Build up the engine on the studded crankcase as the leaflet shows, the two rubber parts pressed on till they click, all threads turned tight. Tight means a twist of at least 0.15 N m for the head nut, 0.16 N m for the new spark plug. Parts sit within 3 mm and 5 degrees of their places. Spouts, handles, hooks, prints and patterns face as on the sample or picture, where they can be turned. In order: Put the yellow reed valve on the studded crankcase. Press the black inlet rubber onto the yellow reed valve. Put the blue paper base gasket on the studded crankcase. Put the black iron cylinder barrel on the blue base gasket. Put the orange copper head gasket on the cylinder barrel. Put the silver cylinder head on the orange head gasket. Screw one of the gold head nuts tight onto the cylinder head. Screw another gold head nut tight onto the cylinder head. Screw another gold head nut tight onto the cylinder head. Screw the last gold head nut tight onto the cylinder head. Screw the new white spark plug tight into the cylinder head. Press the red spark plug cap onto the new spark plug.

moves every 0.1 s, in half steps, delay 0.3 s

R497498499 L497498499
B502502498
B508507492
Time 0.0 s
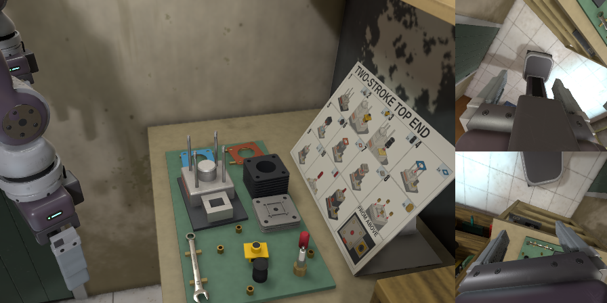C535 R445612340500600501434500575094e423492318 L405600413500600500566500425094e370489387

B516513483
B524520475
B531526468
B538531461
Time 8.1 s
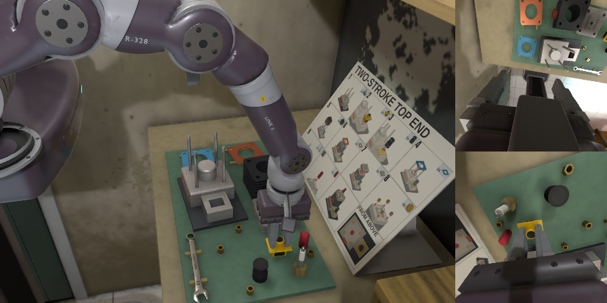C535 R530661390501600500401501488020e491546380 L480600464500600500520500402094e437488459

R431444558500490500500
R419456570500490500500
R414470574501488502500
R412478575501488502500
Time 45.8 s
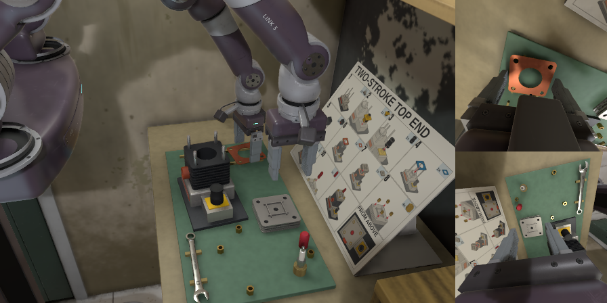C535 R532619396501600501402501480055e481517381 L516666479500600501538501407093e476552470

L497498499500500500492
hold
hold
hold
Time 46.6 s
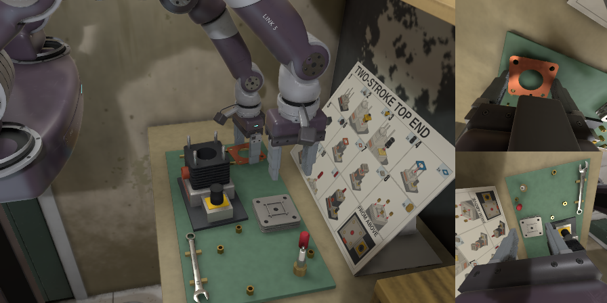C535 R532619396501600501402501480055e481517381 L515667479500600501538501407086e476553470

L492402491
L488396483
L480400474500502500500
L473404462
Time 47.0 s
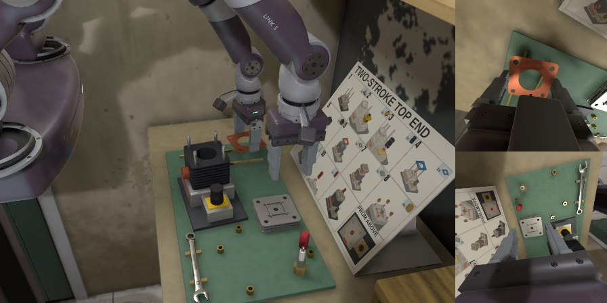C535 R532619396501600501402501480055e481517381 L515654479500600501538501407086e474543469

L465414450501504502500
L456428438501506502500
L450444428499506503500
L445460421499504503500
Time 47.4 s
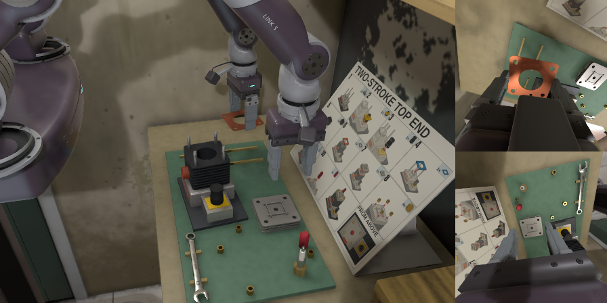C535 R532619396501600501402501480055e481517381 L511634472501600501537501407086e469524465

L442476416499506503500
L441490412499506503500
L446502419499506503500
L454512433
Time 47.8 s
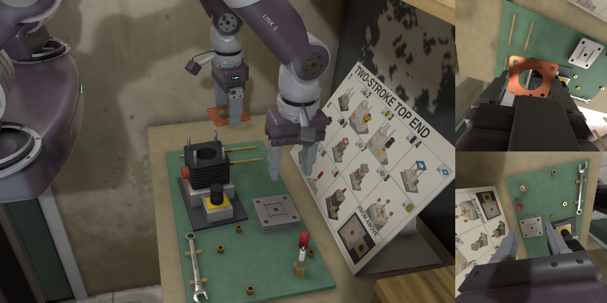C535 R532619396501600501402501480055e481517381 L501624457500600501533501406086e460510456

L468516455498504501500
L482518477
L494518492
L497516497
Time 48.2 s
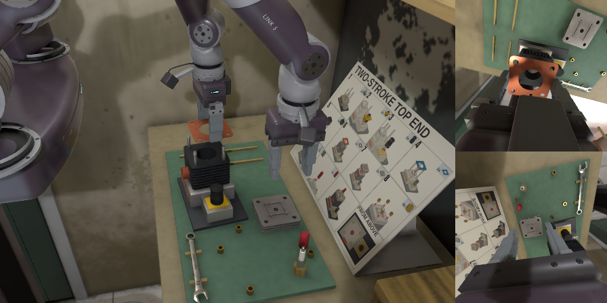C535 R532619396501600501402501480055e481517381 L491625441500600501529502404086e456507446

L497512499
hold
hold
hold
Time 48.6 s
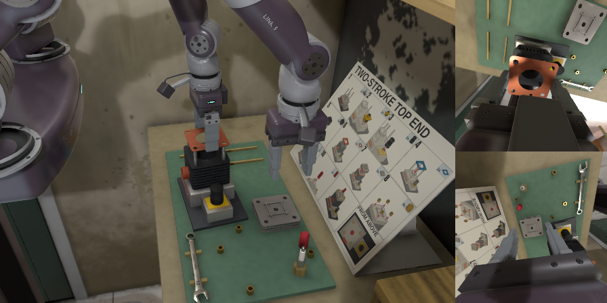C535 R532619396501600501402501480055e481517381 L490629440499600501529501404086e457509444

L494500502
L493504505
L495508504499500498500
L496512502
L498518501
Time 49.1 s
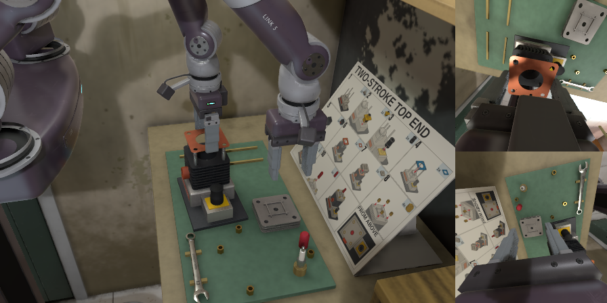C535 R532619396501600501402501480055e481517381 L490629440499600501529501404086e458510444

L497524499
L497528499
L500528500
L498522501
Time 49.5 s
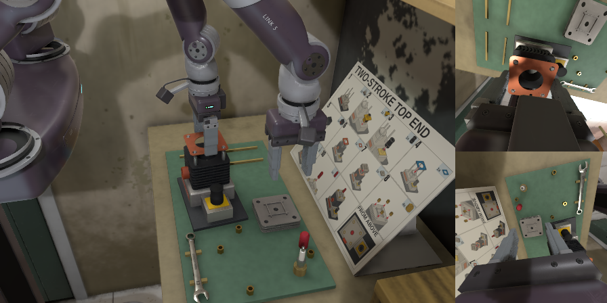C535 R532619396501600501402501480055e481517381 L489632440500600500528500404086e459512444

L498514501
L497506499
hold
hold
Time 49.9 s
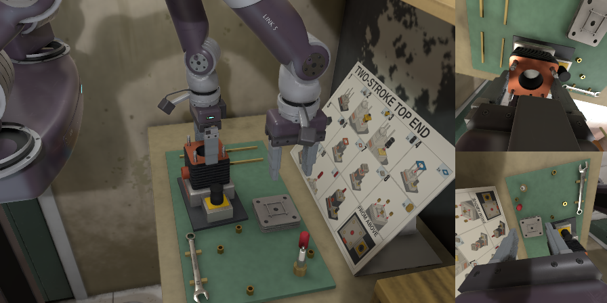C535 R532619396501600501402501480055e481517381 L489638440500600500529500404086e462517444

hold
L498500501500500500508
hold
hold
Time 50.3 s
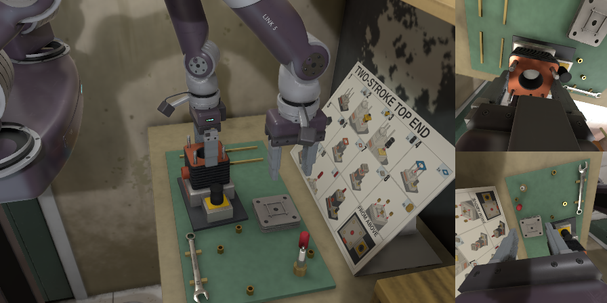C535 R532619396501600501402501480055e481517381 L489639440500600500528500404086e462517444

hold
R496498502 L498494501
R498502510 L498478501
R496512521 L496458502
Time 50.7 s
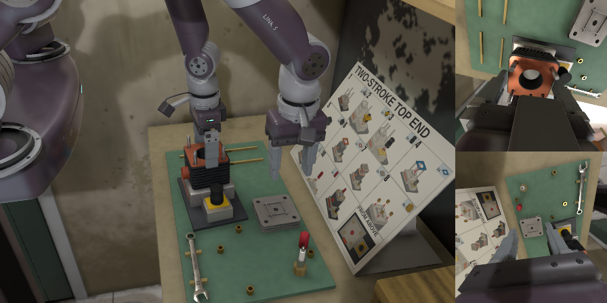C535 R532619396501600501402501480055e481517381 L489639440500600501528501404094e462518444

R495544539 L491432510
R495576554 L481416526
R496592561 L466420547
R497596558 L451436564
